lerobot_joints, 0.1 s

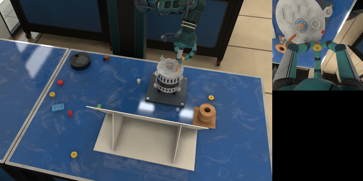R joints -63 29 86 -39 -101 -116, 353 385 177, -1 1 -100, -97 23 1, 21, tips 0 -20 152, 16 9 151, -16 9 151. Torso joints 776. Base. Camera 1214 387 981, -61 -16 -78, -24 97 -1
{"j1.pos": -62.7, "j2.pos": 29.1, "j3.pos": 86.0, "j4.pos": -38.9, "j5.pos": -100.5, "j6.pos": -116.4, "grip.pos": 14, "thumb_x.pos": 0.0, "thumb_y.pos": -19.7, "thumb_z.pos": 151.7, "index_x.pos": 15.6, "index_y.pos": 9.0, "index_z.pos": 151.5, "middle_x.pos": -16.1, "middle_y.pos": 9.3, "middle_z.pos": 151.3, "t1.pos": 775.9, "forward.pos": 0.0, "left.pos": 0.0, "turn_left.pos": 0.0}

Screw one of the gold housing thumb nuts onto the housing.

{"j1.pos": -63.1, "j2.pos": 32.7, "j3.pos": 79.7, "j4.pos": -42.8, "j5.pos": -108.9, "j6.pos": -102.3, "grip.pos": 5, "thumb_x.pos": 0.0, "thumb_y.pos": -18.7, "thumb_z.pos": 150.7, "index_x.pos": 13.6, "index_y.pos": 8.0, "index_z.pos": 150.5, "middle_x.pos": -14.2, "middle_y.pos": 8.3, "middle_z.pos": 150.3, "t1.pos": 775.9, "forward.pos": 0.0, "left.pos": 0.0, "turn_left.pos": 0.0}
